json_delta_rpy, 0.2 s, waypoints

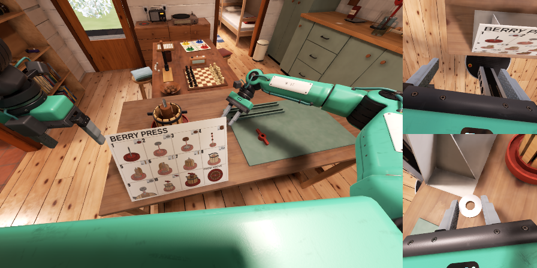R 561 -160 158, -42 57 -71, 80 60 1, 40. L 350 298 337, 0 0 -100, 1 -100 0, 110. Base. Camera 130 -6 617, 61 -5 -79, -8 -100 0

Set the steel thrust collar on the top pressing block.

{"right": {"position": {"x": 26.0, "y": 52.5, "z": 29.1}, "rotation": {"roll": 0.0, "pitch": 0.1, "yaw": -1.5}, "grip": 0.28}, "left": {"position": {"x": -0.3, "y": 0.5, "z": -0.3}, "rotation": {"roll": -0.1, "pitch": 0.0, "yaw": 0.0}}, "base": {"forward": -0.1, "left": -0.1, "turn_left": 0.0}}
